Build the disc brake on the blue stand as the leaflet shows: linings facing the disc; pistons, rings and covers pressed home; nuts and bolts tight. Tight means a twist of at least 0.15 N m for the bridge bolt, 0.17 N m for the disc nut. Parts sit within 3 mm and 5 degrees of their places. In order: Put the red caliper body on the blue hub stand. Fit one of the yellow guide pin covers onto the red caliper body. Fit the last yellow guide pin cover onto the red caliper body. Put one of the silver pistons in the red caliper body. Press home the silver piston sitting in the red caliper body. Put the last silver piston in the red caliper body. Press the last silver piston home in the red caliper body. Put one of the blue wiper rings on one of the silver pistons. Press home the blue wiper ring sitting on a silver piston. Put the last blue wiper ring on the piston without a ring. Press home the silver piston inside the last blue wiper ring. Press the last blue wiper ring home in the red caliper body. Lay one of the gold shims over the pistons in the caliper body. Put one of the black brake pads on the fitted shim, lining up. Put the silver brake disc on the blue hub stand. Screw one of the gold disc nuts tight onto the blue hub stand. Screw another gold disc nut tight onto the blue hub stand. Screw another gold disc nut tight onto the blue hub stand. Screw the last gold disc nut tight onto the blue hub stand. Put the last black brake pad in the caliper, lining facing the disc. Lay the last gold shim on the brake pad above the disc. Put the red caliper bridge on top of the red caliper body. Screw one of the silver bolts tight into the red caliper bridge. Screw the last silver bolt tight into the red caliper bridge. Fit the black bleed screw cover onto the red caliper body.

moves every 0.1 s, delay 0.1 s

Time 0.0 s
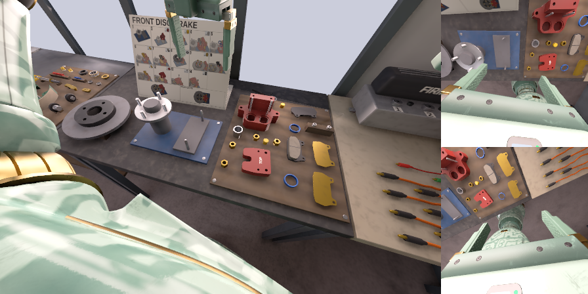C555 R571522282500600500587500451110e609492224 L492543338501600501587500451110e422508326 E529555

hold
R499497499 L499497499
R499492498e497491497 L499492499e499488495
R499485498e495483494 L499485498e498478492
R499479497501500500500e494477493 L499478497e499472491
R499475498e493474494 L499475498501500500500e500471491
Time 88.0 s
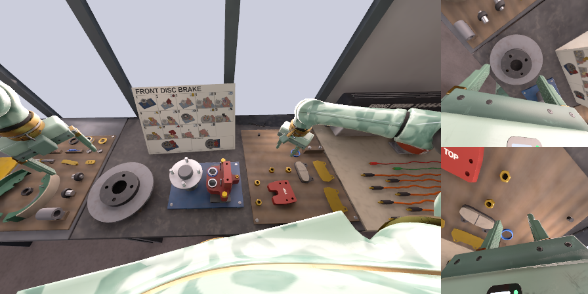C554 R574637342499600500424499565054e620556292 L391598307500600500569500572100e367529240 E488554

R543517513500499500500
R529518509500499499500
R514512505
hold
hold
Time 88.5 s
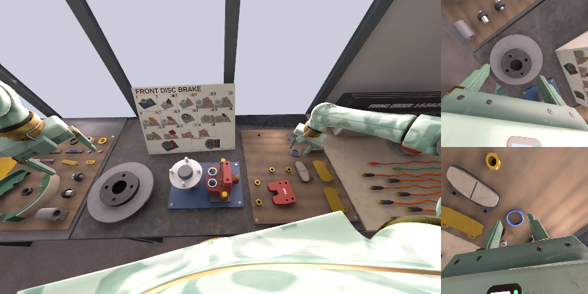C554 R591645347500600500423500563054e621558289 L391598307499600500569500572100e367529240 E488554

hold
hold
hold
R500500499
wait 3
R501505501
R501510502
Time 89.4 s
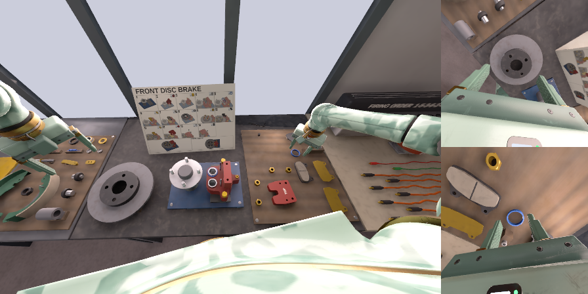C554 R591645347500600500423500563054e622558289 L391598307499600500569500572100e367529240 E488554

R501513502
R500512501
R500508500
R501504500
hold
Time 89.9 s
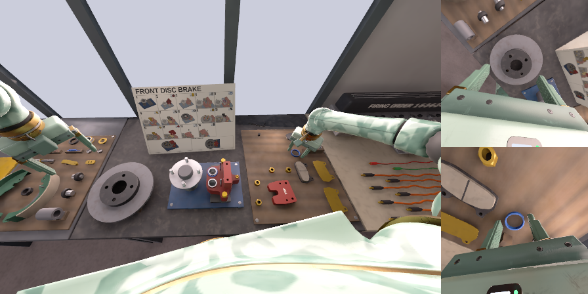C554 R592651348500600500423500563054e620561290 L391598307499600500569500572100e367529240 E488554

hold
R499499500500500501460
R499499500500500501460
R500499500500500500460
hold
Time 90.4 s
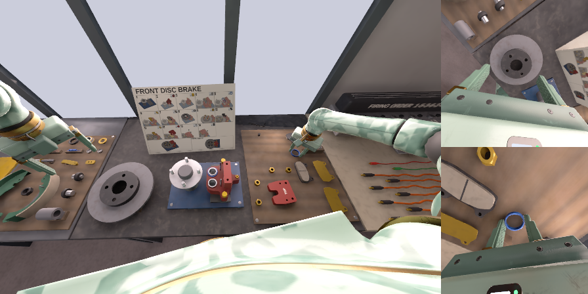C554 R592651348499600500423500563039e620561290 L391598307499600500569500572100e367529240 E488554

hold
R500500499
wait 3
R490488495500496500500
R477477490500491500500e505488499
R462474483500486500500e502488502
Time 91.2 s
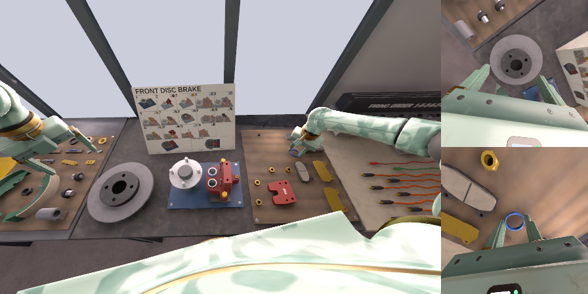C554 R590649347499600500421500562039e620560289 L391598307499600500569500572100e367529240 E488554

R451478477500483500500
R446480475500481500500
R445480475499480500500
R444480475499480500500
R444480475499480501500
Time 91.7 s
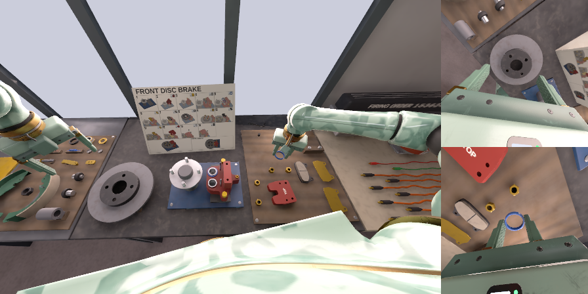C554 R562636335500600500405500531039e618558293 L391598308499600500569500572100e367529240 E488554

R445480475499480501500
R445479475500480501500
R446479475500480500500
R446480475500480500500
R445480476499481500500e456495529
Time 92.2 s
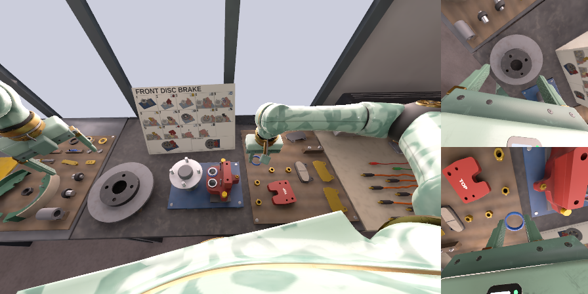C554 R533626322500600500400500495039e605559305 L391598308499600500569500572100e367529240 E488554

R445479476499481501500
R445479476500480501500
R446481476500480501500
R449487477500482500500
R454496479500484500500
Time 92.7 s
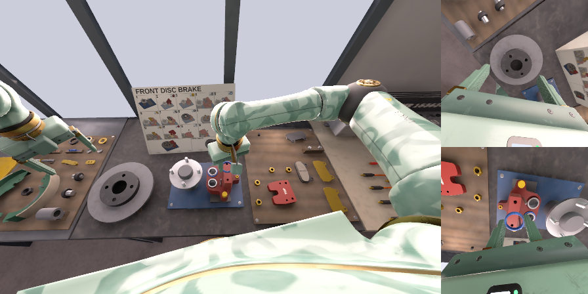C554 R504615310500600500408500460039e579556318 L391598307499600500569500572100e367529240 E488554

R471515487500490501500
R488534494499496501500
R499541499
R501537500500500501500
R501523500
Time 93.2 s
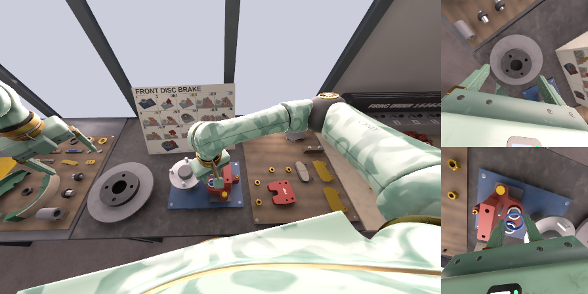C554 R493628305500600499414499449039e564564318 L391598307499600500569500572100e367529240 E488554

hold
hold
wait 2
R500500500
hold
hold
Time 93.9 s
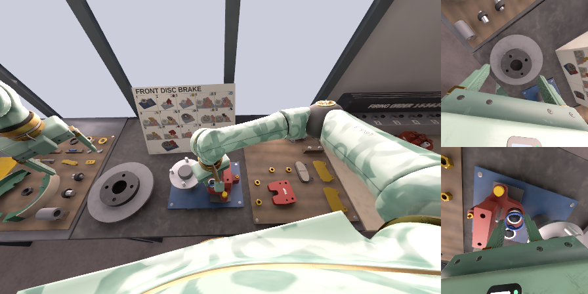C554 R493632305500600499414499449039e565568317 L391598307500600500569500572100e367529240 E488554

hold
R500503500497500498500
R500505500494500495500
R500506500493500494500
R500506501493500495500
R500505500
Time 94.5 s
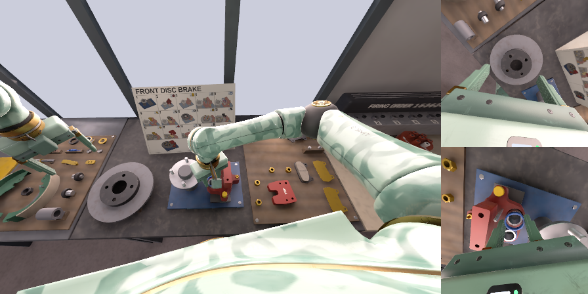C554 R493634305505600492414500449039e562568317 L391598307499600500569500572100e367529240 E488554

R500504500
R500502499500500500500
R500501499
R501501499501500500500
R501501499502500501500
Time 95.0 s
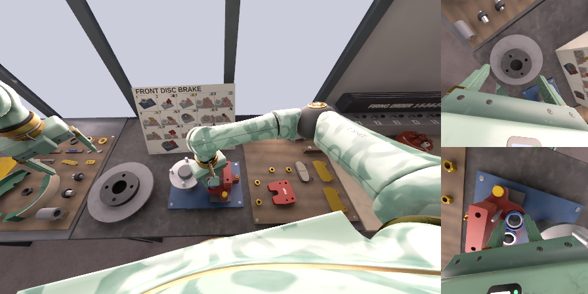C554 R493636305508599488414500449039e561569316 L391598307499600500569500572100e367529240 E488554

R501501499505500503500
R501501499507500504500
R501501499507500504500
R500502499505500503500
R500502499503500502500
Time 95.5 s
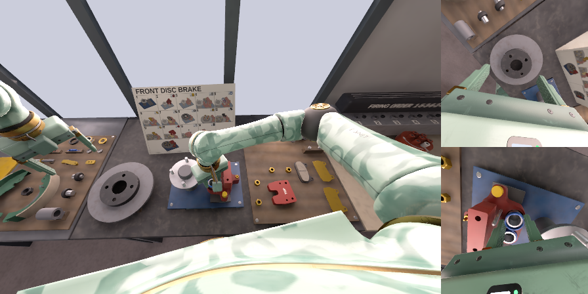C554 R493636305503600496414501449039e563570316 L391598308500600500569500572100e367529240 E488554

hold
hold
R500504499
R500506499
R501507499
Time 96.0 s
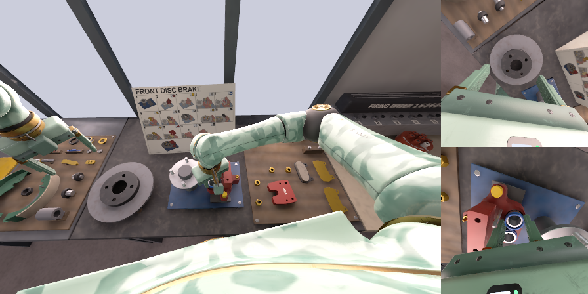C554 R493636305501600500414501449039e564570316 L391598307499600500569500572100e367529240 E488554

R501508499
hold
hold
R501502498
R501496498
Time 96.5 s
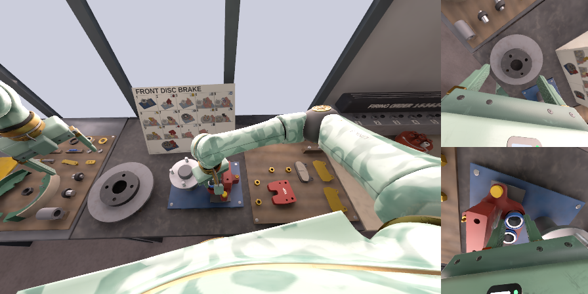C554 R493637306500600500414500448039e564571316 L391598308499600500569500572100e367529241 E488554

R502492497
R502491496
R502496496
R501502498
R501506498
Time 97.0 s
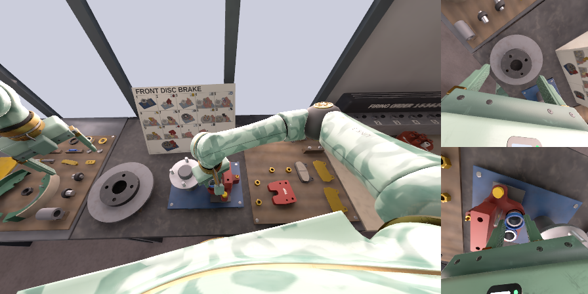C554 R493634305500600501414501449039e564569316 L391598307500600500569500572100e367529240 E488554

R501506498
R501504497
hold
hold
R501501498
